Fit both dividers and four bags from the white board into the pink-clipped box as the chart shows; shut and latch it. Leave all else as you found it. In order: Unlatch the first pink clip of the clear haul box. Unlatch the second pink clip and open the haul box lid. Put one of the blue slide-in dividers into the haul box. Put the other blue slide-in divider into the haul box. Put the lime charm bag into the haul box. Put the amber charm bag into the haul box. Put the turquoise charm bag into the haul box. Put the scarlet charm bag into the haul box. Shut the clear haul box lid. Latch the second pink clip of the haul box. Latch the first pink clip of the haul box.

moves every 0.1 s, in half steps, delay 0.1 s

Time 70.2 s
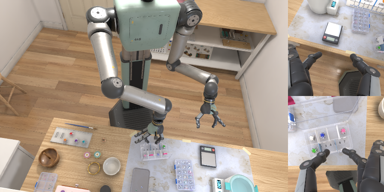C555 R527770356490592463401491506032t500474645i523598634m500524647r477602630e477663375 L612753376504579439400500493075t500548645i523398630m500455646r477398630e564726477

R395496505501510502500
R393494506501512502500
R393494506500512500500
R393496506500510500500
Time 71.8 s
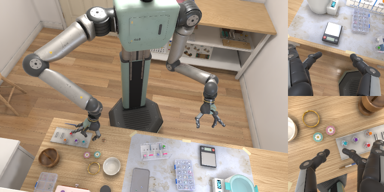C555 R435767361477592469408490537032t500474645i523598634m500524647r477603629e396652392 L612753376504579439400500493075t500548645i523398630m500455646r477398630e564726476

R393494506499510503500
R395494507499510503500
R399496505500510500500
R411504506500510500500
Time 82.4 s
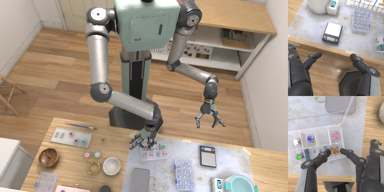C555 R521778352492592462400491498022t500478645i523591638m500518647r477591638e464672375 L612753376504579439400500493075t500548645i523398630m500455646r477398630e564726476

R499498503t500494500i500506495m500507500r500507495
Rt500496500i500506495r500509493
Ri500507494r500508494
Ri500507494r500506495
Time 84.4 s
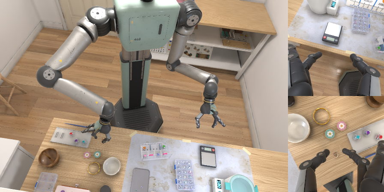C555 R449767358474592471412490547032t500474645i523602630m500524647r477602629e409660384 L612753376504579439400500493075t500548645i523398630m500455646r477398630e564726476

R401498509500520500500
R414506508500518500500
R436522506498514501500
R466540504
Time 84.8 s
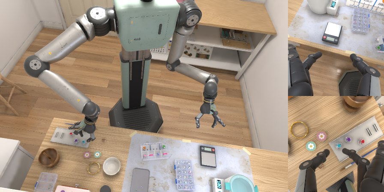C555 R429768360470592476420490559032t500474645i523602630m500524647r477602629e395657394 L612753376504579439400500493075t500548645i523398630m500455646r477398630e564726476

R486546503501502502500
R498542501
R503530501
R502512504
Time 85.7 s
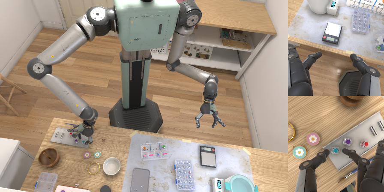C555 R426779360469592476421489561032t500474645i523602629m500524647r477602629e395661395 L612753376504579439400500493075t500548645i523398630m500455646r477398630e564726476

hold
hold
hold
R504498503
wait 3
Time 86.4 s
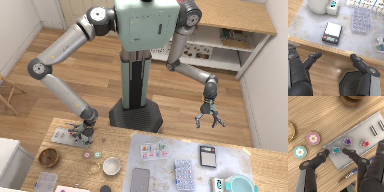C555 R426779360469592476421489561032t500474645i523602629m500524647r477602629e396661395 L612753376504579439400500493075t500548645i523398630m500455646r477398630e564726476

R501500502
R501504502
R499508503
R499510503
R501510502
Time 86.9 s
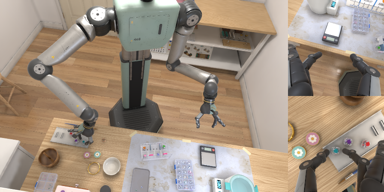C555 R426781360469592476421489561032t500474645i523602629m500524647r477602629e396662395 L612753376504579439400500493075t500548645i523398630m500455646r477398630e564726476

R501510502
R501508502
R501508502e508502494
R501510502e508504494
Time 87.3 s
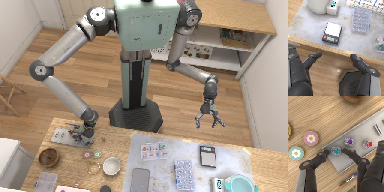C555 R426783360469592476421489561032t500474645i523602630m500524647r477602629e397663394 L612753376504579439400500493075t500548645i523398630m500455646r477398630e564726476

R501508502e506504495
R502508504
R499498503
Rt500498501
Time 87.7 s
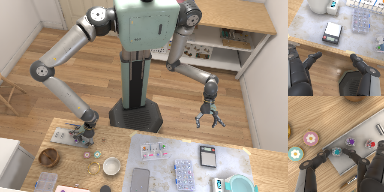C555 R427784360469592476421490561031t500475644i523602630m500524647r477602629e398663394 L612753376504579439400500493075t500548645i523398630m500455646r477398630e564726476

hold
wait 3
R502498504
R502496504t500501500m500498500
Rt500505500m500495500
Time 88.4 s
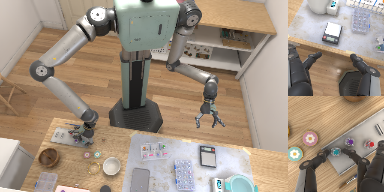C555 R426784360469592476421489561032t500474645i523602629m500524647r477602629e398663394 L612753376504579439400500493075t500548645i523398630m500455646r477398630e564726476

hold
Rt500505500m500495500
Rt500505500m500495500
Rt500502500m500498500
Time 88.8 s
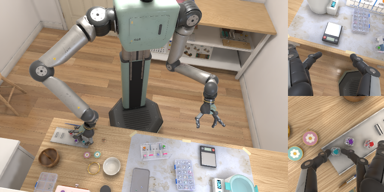C555 R426784360469592476421489561024t500478645i523602629m500520647r477602629e397663394 L612753376504579439400500493075t500548645i523398630m500455646r477398630e564726476

Rt500503499i500499501m500495498r500498502
Ri500495504r500496504
Rt500504499i500494505m500493498r500495504
R501488502i500494505m500494499r500494505
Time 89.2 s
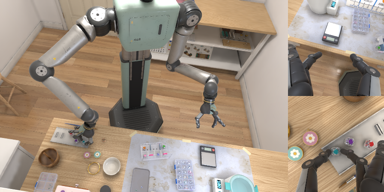C555 R426784360469592476421489561021t500479645i523601630m500519646r477601630e398663394 L612753376504579439400500493075t500548645i523398630m500455646r477398630e564726476

R501474502i500494504
R501456502i500495504r500495504
R501446502
R501460502
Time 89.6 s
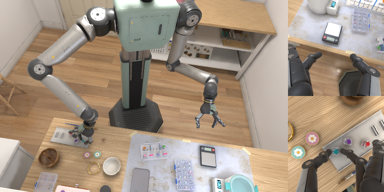C555 R426779360469592476421489561021t500480645i523593636m500518647r477595635e396661395 L612753376504579439400500493075t500548645i523398630m500455646r477398630e564726476

hold
hold
hold
hold
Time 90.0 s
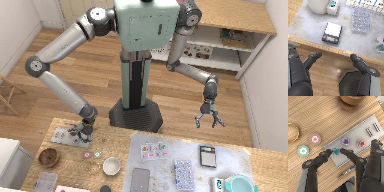C555 R426774360469592476421489561021t500480645i523592638m500518647r477592637e394659395 L612753376504579439400500493075t500548645i523398630m500455646r477398630e564726476

R524484499498496501500
R549472495498492501500
R578476489498488501500
R598488485496486500500
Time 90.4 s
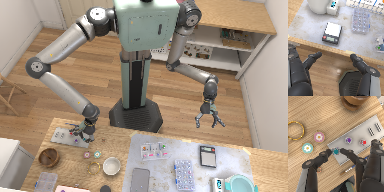C555 R431771359470592475419490558021t500480645i523592638m500518647r477592638e396659393 L612753376504579439400500493075t500548645i523398630m500455646r477398630e564726476

R609492484496484500500
R609492484496482502500
R607492485495482503500
R605494486494482501500
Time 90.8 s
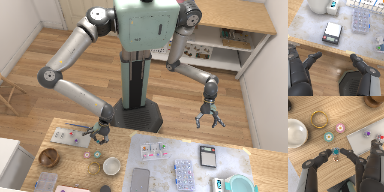C555 R453770355473591469413491548021t500480645i523592638m500518647r477592638e412663383 L612753376504579439400500493075t500548645i523398630m500455646r477398630e564726476

R606494488496482500500e592506464
R605492486496482502500e600490462
R607492485496482500500e602490470
R605492486496482500500
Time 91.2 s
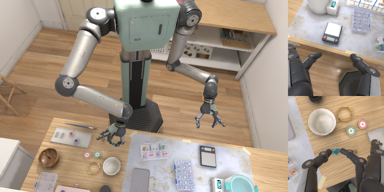C555 R476768351477590462407491536021t500480645i523592638m500518647r477592638e432664375 L612753376504579439400500493075t500548645i523398630m500455646r477398630e564726476

R605492486496482500500
R604492484496482500500
R604492484496482500500
R604492484496482500500
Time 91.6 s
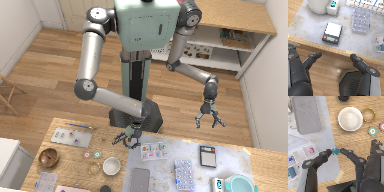C555 R500767347482588457403492524021t500480645i523592638m500518647r477592638e451664372 L612753376504579439400500493075t500548645i523398630m500455646r477398630e564726476

R605494486496482500500
R599496487496484500500
R578510489496486500500
R554526492497490499500
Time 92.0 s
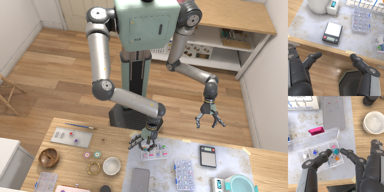C555 R522766344487587452401491511021t500480645i523592638m500518647r477592638e469665373 L613753376504579439400500493075t500548645i523398630m500455646r477398630e564726476

R528536497
R509536500499498498500e512530514
R501522502
R496506502
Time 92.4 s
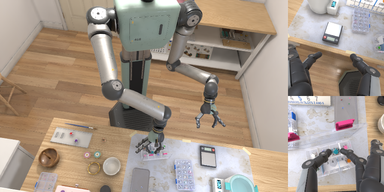C555 R531773342489586451401491507021t500480645i523592638m500518647r477592638e476670377 L613753376504579439400500493075t500548645i523398630m500455646r477398630e564726476

hold
hold
hold
hold
hold
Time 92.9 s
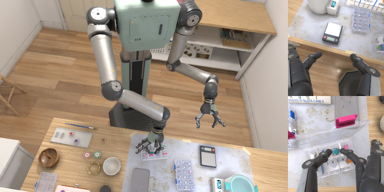C555 R531774342490586451401492507021t500480645i523592638m500518647r477592638e476671377 L613753376504579439400500493075t500548645i523398630m500455646r477398630e564726476

R496498502
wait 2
R498498501
hold
R498500501
R499508498
R500518496
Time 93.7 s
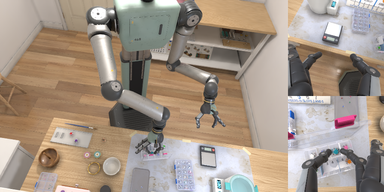C555 R530774342490586451401492507021t500480645i523592638m500518647r477592638e475671377 L613753376504579439400500493075t500548645i523398630m500455646r477398630e564726476

R501520497
R500516500t500503499m500496498
Rt500501500m500499500
R496498502t500499500m500501500
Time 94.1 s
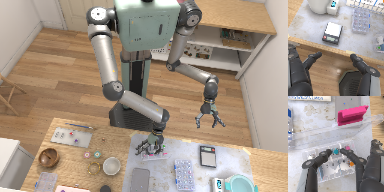C555 R531778341490586451401492507021t500480645i523592638m500518647r477592638e477673378 L613753376504579439400500493075t500548645i523398630m500455646r477398630e564726476

R498494501
R498492501t500499500m500501500
Rt500498500
Rt500497500m500503500
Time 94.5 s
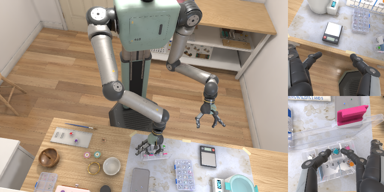C555 R531778341490586451401492507024t500478645i523592638m500520647r477592638e477672378 L613753376504579439400500493075t500548645i523398630m500455646r477398630e564726476

Rt500495500i500503497m500505500r500503498
Ri500507495r500507495
Ri500508493m500503499r500508494
R496494502i500507494
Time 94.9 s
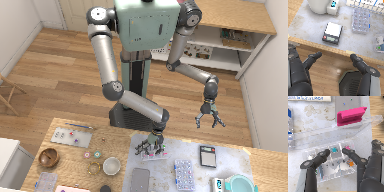C555 R531778341490586451401492507031t500475645i523594636m500524647r477595635e477672378 L613753376504579439400500493075t500548645i523398630m500455646r477398630e564726476

R487472505500502500500i500503497r500504496
R469452509500506500500r500503497
R439460516502514499500
R408480523504522500500
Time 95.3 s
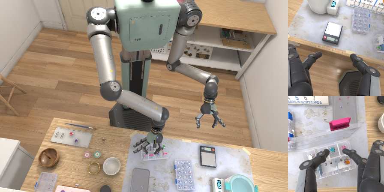C555 R528773342489586451401492509034t500473645i523598634m500525646r477601631e473670376 L613753376504579439400500493075t500548645i523398630m500455646r477398630e564726476

R396494525504526500500
R394496526502526499500e432490490
R395494528502524499500e445466486
R397494527504524500500e448458486
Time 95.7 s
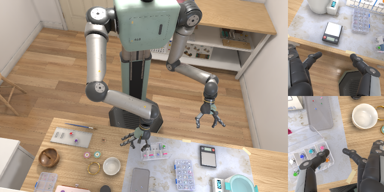C555 R506770347482588455404493526034t500473645i523598633m500525646r477602629e458668373 L612753376504579439400500493075t500548645i523398630m500455646r477398630e564726476

R397494527504524500500e436474495
R397496527504524500500
R394496526504526500500
R394494526504526498500
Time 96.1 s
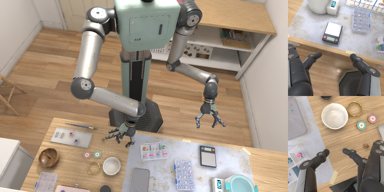C555 R484769353475589461410493542034t500473645i523598633m500525646r477602629e443662372 L613753376504579439400500493075t500548645i523398630m500455646r477398630e564726476

R397494527504524498500
R397494527503524501500
R396494525503524501500
R396494525504524498500
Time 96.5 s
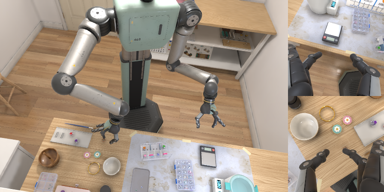C555 R461768359469590469419493558034t500473645i523598633m500525646r477602629e425660376 L612753376504579439400500493075t500548645i523398630m500455646r477398630e564726476

R397494527504524498500
R395494528504524498500e422478545
R397494527504524498500e427478549
R397494527504524498500e421486561
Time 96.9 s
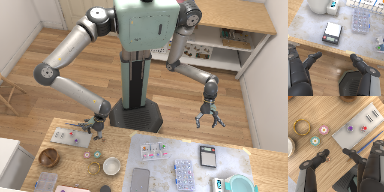C555 R438767364466591477431492572034t500473645i523598633m500525646r477602629e406656385 L612753376504579439400500493075t500548645i523398630m500455646r477398630e564726476

R397494527504524500500
R398496526502524499500
R408504523502522499500
R427516520502518499500
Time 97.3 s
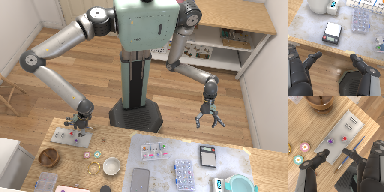C555 R415767370463592486445491583034t500473645i523598633m500525646r477602629e389652399 L612753376504579439400500493075t500548645i523398630m500455646r477398630e564726476

R456532511502510499500
R480544506500504500500
R495546503
R501538502
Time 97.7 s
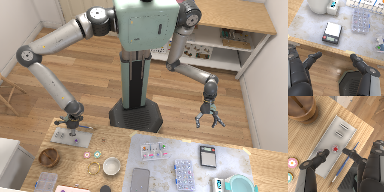C555 R404774373463592491453490587034t500473645i523598633m500525646r477602629e385653404 L612753376504579439400500493075t500548645i523398630m500455646r477398630e564726476

R501520502
R502504504500500500500
hold
hold
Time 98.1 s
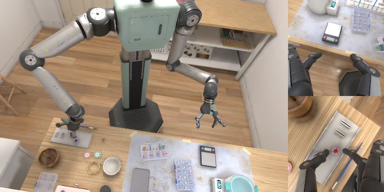C555 R404779373463592491453490588034t500473645i523598633m500525646r477602629e387656403 L612753376504579439400500493075t500548645i523398630m500455646r477398630e564726476

hold
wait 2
R503498501
hold
hold
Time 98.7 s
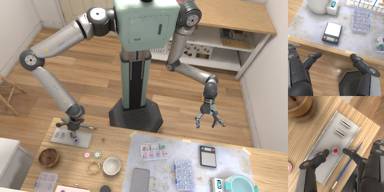C555 R404779372463592491453490588034t500473645i523598633m500525646r477602629e387656402 L612753376504579439400500493075t500548645i523398630m500455646r477398630e564726476

hold
R502500504
R502504504
R501508502
R501510502
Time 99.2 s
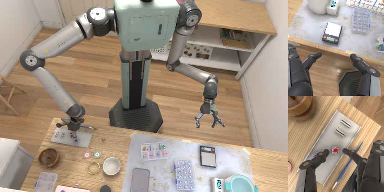C555 R405780373463592491453490588034t500473645i523598633m500525646r477602629e387656402 L612753376504579439400500493075t500548645i523398630m500455646r477398630e564726476

R501510502
R501510502
R501508502
R501508502
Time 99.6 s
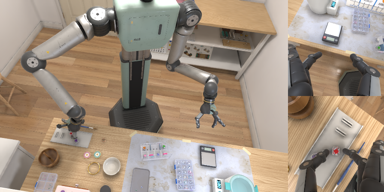C555 R404783372463592491453490588034t500473645i523598633m500525646r477602629e388658401 L612753376504579439400500493075t500548645i523398630m500455646r477398630e564726476

R501510502
R502510504
R502508504e511502490
R502498504e501498497
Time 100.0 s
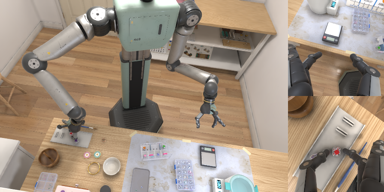C555 R405784372463592490453490588033t500474645i523598633m500525646r477602629e389659401 L612753376504579439400500493075t500548645i523398630m500455646r477398630e564726476

R500496504t500499500e499504503
Rt500499500
hold
hold
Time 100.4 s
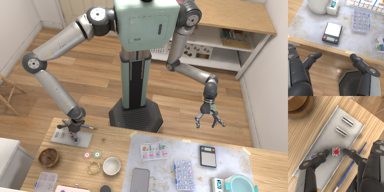C555 R404784373463592491453490588034t500474645i523598633m500525646r477602629e389659401 L612753376504579439400500493075t500548645i523398630m500455646r477398630e564726476

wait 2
R501496502t500502500i500505496m500499500
Rt500505500m500496500
hold
Rt500505500m500496500
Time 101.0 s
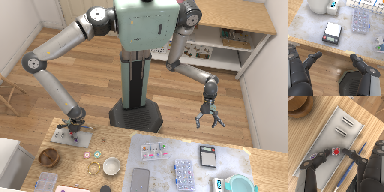C555 R404784372463592491453490588029t500476645i523600631m500523646r477602629e389659401 L612753376504579439400500493075t500548645i523398630m500455646r477398630e564726476

Rt500505500m500496500
Rt500505500m500496500
Rt500505500m500496500
Rt500505500m500496500
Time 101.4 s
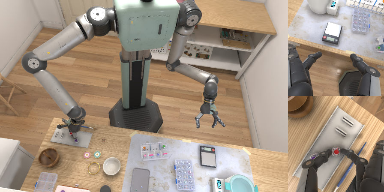C555 R404784372463592491453490588020t500481645i523602630m500519646r477602629e389659401 L612753376504579439400500493075t500548645i523398630m500455646r477398630e564726476

Rt500501499m500498499
Rt500502499i500499501m500495498r500496503
R501496502i500497502r500495505
R501488502t500504499i500496503m500494499r500494505
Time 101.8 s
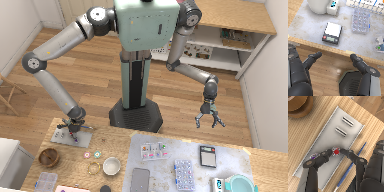C555 R404784372463592491453490588018t500482645i523601631m500518646r477600631e389659401 L612753376504579439400500493075t500548645i523398630m500455646r477398630e564726476

R501474502i500497503r500494504
R501456502i500494504m500495499r500495503
R501446502i500494504r500496503
R502462504
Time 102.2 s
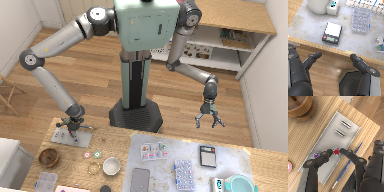C555 R404777372463592491453490588017t500483645i523595635m500518647r477594636e387656403 L612753376504579439400500493075t500548645i523398630m500455646r477398630e564726476

R501486502
Ri500499501r500498501
hold
R505496502
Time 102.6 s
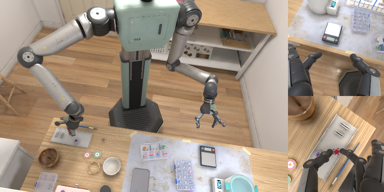C555 R404774372463592491453490588017t500483645i523592637m500518647r477591638e385654404 L612753376504579439400500493075t500548645i523398630m500455646r477398630e564726476

R525484501500494500500
R550474497500488500500
R579478493498482501500
R603488489500476500500
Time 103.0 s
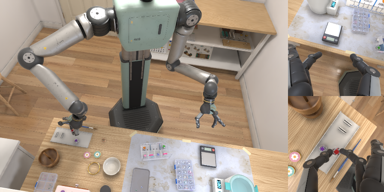C555 R411771372464592488448490585017t500483645i523591638m500518647r477591638e387654402 L612753376504579439400500493075t500548645i523398630m500455646r477398630e564726476

R613494487500474500500e571518434
R613494487500474500500
R611494488500474500500
R610494490500474500500
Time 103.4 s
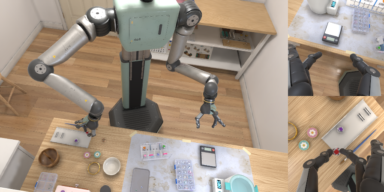C555 R436770368467592481432490573017t500483645i523591638m500518647r477591638e400657390 L612753376504579439400500493075t500548645i523398630m500455646r477398630e564726476

R612494489500474500500e590514449
R612494489500474500500e600498446
R611494488500474500500e601494452
R610494486500474500500e603490460
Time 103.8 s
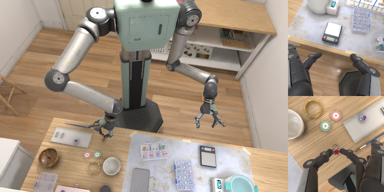C555 R460769365471592475419490558017t500483645i523591638m500518647r477591638e419660378 L612753376504579439400500493075t500548645i523398630m500455646r477398630e564726476

R608494487499474498500e603486469
R607494489499474498500
R609494488500474500500
R609494489500474500500
